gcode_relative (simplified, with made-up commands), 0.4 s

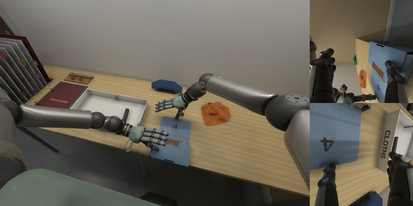R 607 63 68, -10 56 -82, -15 81 57, 126, tips 0 -76 145, 23 74 147, 0 74 147, -23 74 147. L 380 64 116, -8 -97 -23, 2 23 -97, 126, tips 0 71 147, 23 -74 147, 0 -74 146, -23 -74 147. Base. Camera 129 21 699, 64 16 -76, 25 -97 0

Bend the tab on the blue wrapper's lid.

T1 G91 G1 X-3.7 Y0.1 Z-6.6 A0.0 B0.0 C0.0 S125.8
T2 M100 (thumb) 0.0 1.4 -1.0
